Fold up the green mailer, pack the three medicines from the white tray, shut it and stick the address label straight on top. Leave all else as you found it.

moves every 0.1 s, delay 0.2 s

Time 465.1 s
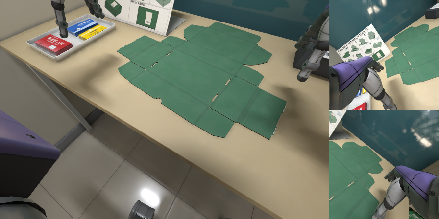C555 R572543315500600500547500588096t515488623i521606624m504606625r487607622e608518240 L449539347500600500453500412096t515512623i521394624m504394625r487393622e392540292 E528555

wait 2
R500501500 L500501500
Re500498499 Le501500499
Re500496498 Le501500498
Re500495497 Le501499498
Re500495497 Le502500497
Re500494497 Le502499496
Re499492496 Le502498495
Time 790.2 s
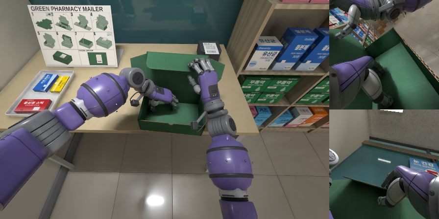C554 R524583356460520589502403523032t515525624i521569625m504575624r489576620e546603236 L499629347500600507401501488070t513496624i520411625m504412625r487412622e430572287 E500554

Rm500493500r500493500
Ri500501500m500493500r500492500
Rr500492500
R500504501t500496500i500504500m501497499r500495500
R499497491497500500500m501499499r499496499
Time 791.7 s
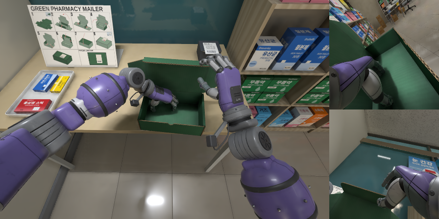C554 R528565332460531586504406535035t515522624i521572625m504572625r487572621e577598221 L499629347500600507401501488070t514496624i520410625m504412625r487412622e430572286 E500554

R544501501478491497500e575425508 L498499496i501498500m500496500
R549501500474491496500e571404506 L498494496t502504500i501498500
R546502500475491495500e555398507 L499489496t500497500i500503500m500504500r500503499
R525504501483493494500 L499486496499497500500i500505500
R507510502490495492500 L497488494499495500500t500496500m500505500r500504500
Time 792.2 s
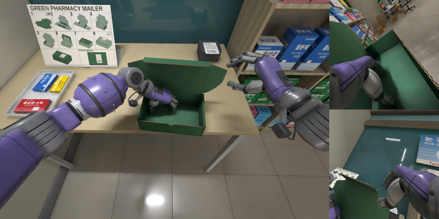C554 R550565331452562562491426567036t515522624i521572625m504572625r487573621e617563225 L498627345500600506401501488077t515499625i521407625m504407625r487407622e428572285 E500554

R499513501494496491500 L497488493499495500500t500496500i500504500m500503500r500504500
R499513500494496491500 L497487493499495500500m500502500e487495498
R499513500494497491500e503477515 L498487493498495499500
R499513501494497491500e501486513 L497488493498495499500t500500499
R500514501494497490500 L497487493499495500500t500497500i500502500m500502500
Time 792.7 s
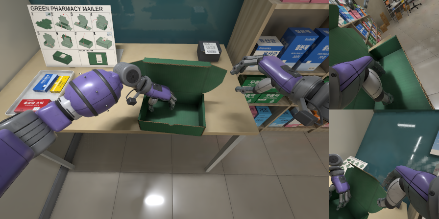C554 R554571331457578545475441577036t515522624i521572625m504572625r487573621e626536232 L497620342499600505402500480064t515493625i521414626m504414626r487413621e423570284 E500554

R500515501494497490500 L497487493499494500500t500490500i500506500m500504500
R498515500494496489500 L498486492498494500500t500499500i500499500m500500499
R497516500493495489500 L497487492498494500500i500498500m500499500
R497516500493495489500 L497486493499494499500m500498500
R492519499491497489500t500501500i500501500r500499501 L494486492499491499500t500495500i500506500m500505500r500505500
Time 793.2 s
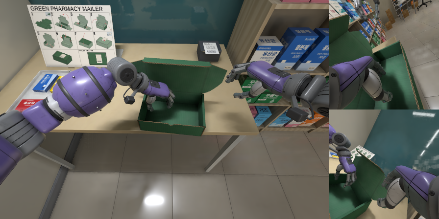C554 R554579331470589535461455580036t515522624i521572625m504572625r487573621e626535238 L495613338500600502404500470057t515488624i521416626m504416625r487413621e418568283 E500554

R482528494487501486500t500506499i500498500m500498499 L486484490499482499500t500488500i500511500m500511500r500510500
R468536489483507484500t500501500i500501500m500499500r500499500 L478483488500473499500t500488500i500512500m500512500r500512500
R454538483482516486500i500499500 L473484487501469499500t500497500i500501500m500501500r500507500
R454530482485519491500 L473486488501468499500t500502500i500502500m500501500r500501500
R472516489492513496500 L473486488501468498500t500498500i500503500m500503500r500503500
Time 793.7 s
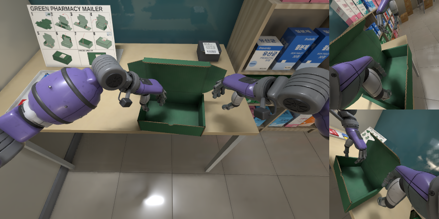C554 R545593327492599513456484588032t515524624i521572625m504571625r487572622e620552248 L489604333501600502418502443039t515480624i521426626m504426625r487424621e410567277 E500554

R492505496497505498500t500499500 L478487490500472498500t500494499i500506499m500504499
R501501499 L489493494500485499500t500499500i500502500m500501500r500501500
L497499498t500499500i500501500m500501500r500501500
Lt500493499i500504499m500502500
Lt500499500i500501500m501500500
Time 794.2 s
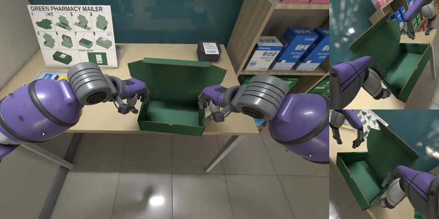C554 R536599322499600504470496595034t515523624i521571625m504571625r487571621e607568259 L479599329502600504449505414034t515478624i521430625m504428625r487428621e401568268 E500554

Li500498500m500501500
hold
R500500499
hold
R500499499
hold
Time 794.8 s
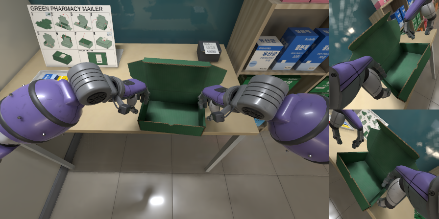C554 R536599322499600503469497595034t515522624i521571625m504571625r487571621e607568259 L478599328502600504449504414033t515477624i521429625m504429625r487428621e401568268 E500554

hold
R482503498500504500500 L499501490500487500500
R464504496501507500500 L497503480501475500500
R454504495502508501500 L495505474501470500500
R458503496502508500500 L495504477501472500500
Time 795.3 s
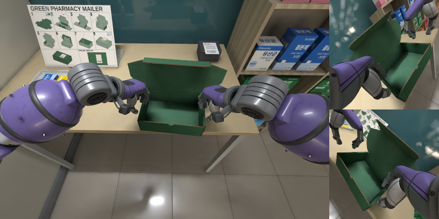C554 R536599322500600504470497595034t515522624i521571625m504571625r487571621e605569260 L478599328502600504450504413033t515477624i521429625m504429625r487428621e402569268 E500554

R472503497 L498503485501481500500
R489501499500502500500e490503507 L500501494
L500500499
hold
B500500499
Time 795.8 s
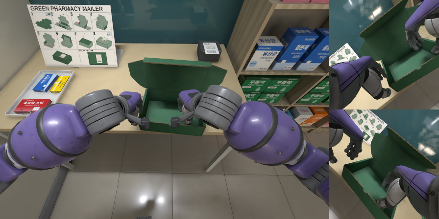C554 R517601320500600506481494598034t515522624i521571625m504571625r487571621e589580268 L477600318500600506490506401033t515477624i521429625m504429625r487428621e407576264 E500554

B499504489
B498509471
B498514455
B498516450
B498514457
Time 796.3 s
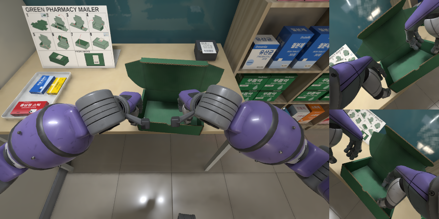C554 R517601320499600505481495598034t515522624i521571625m504571625r487571621e588579268 L477600318500600506490506401033t515477624i521429625m504429625r487428621e406576264 E500554

B498508473
hold
hold
hold
hold
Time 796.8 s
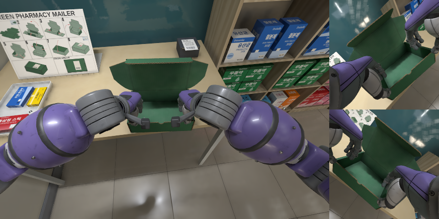C554 R517601320499600505481495598034t515522624i521571625m504571625r487571621e589579268 L477600318500600506490506401033t515477624i521429625m504429625r487428621e407576264 E500554

hold
hold
R500502500 L500502500
R500515501 L500515501
R499528501 L499529501499500500500
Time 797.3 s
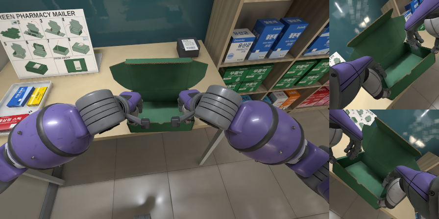C554 R517601320499600505481495598034t515522624i521571625m504571625r487571621e589579268 L477600318500600506490506401033t515477624i521429625m504429625r487428621e407576264 E500554

R500531500 L499532500
R500524500 L500524500
R500521500 L500521501
R500519501500501501500t500502500i500499500m500497500r500498500 L500519500t500498500i500502500m500502500r500502500
R500512500t500505500i500497500m500495500r500495500 L500512500t500496500i500504500m500505500r500505500
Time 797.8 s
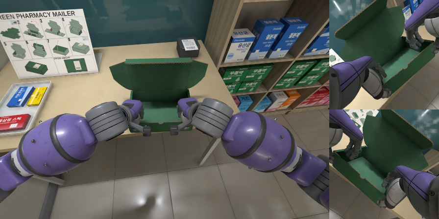C554 R517612320500600505481495598034t515522624i521571625m504571625r487571621e590582263 L477611319500600505490505401033t515477624i521429625m504429625r487428621e406579260 E500554

R500504500500500500500i500497500m500495500 Li500504500
Rt500504500i500497500m500495500r500495500 Lt500496500i500504500m500505500r500505500
Rt500504500i500497500m500495500r500495500 Lt500497500i500504500m500505500r500505500
Rt500504500i500497500m500495500r500495500 Lt500497500i500504500m500505500r500505500
Rt500504500i500497500m500495500r500495500 Lt500497500i500504500m500505500r500505500
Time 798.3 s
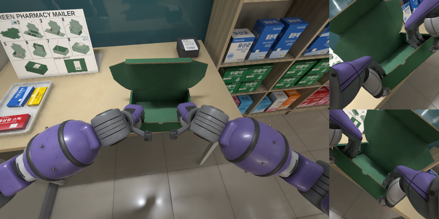C554 R517617321499600505482495598025t515527624i521568625m504566625r487566621e589583261 L477617319500600505490505401024t515473624i521433625m504434625r487434621e407580258 E500554

Rt500504500i500497500m500495500r500495500 Lt500496500i500504500m500505500r500505500
Rt500504500i500497500m500495500r500495500 Lt500496500i500504500m500505500r500505500
Rt500504500i500497500m500495500r500495500 Lt500496500i500504500m500505500r500505500
Rt500504500i500497501m500495500r500495500 Lt500496500i500505500m500505500r500505500
Rt500504500i500496500m500494499r500495500 Lt500496500i500505500m500505500r500505500
